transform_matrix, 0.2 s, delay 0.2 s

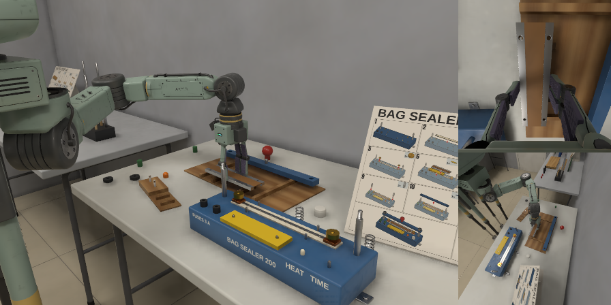R 690 -76 55, 0 0 -100, 100 -3 0, 53. Base. Camera 17 -796 462, 64 69 -33, 73 -69 -4
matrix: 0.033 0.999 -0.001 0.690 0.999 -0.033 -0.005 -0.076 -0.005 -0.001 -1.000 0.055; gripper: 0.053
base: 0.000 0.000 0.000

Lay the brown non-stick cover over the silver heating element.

matrix: 0.025 1.000 -0.002 0.673 1.000 -0.025 -0.002 -0.164 -0.003 -0.002 -1.000 0.091; gripper: 0.046
